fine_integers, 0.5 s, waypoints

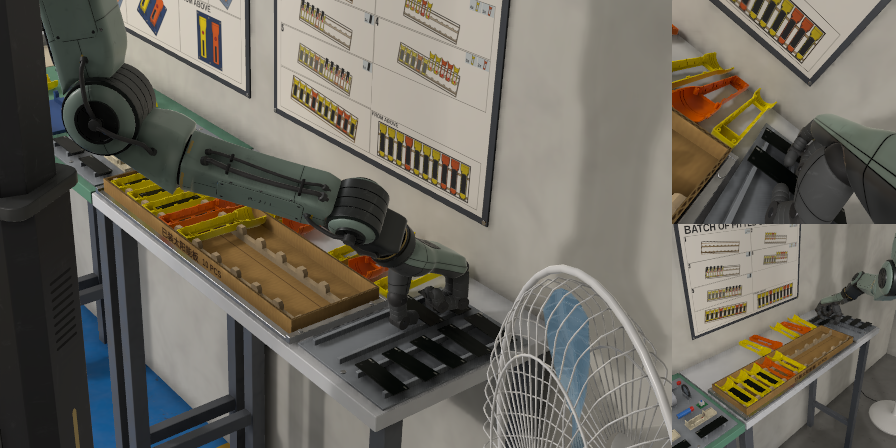R 292 -456 5, 5 -8 -100, 83 -55 8, 16, tips 23 32 129, 23 80 131, 8 53 89, -13 48 80. Base. Camera -1048 -807 870, 83 31 -46, 36 -93 2
29198,-45584,455,26869,14423,123,1556,2264,3188,12865,2347,8035,13080,813,5272,8937,-1327,4843,7951,0,0,0

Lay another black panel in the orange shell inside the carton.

29202,-45561,487,26856,14402,117,776,2164,3688,12865,2397,7412,13081,815,5273,8948,-1325,4842,7960,-9,3,5
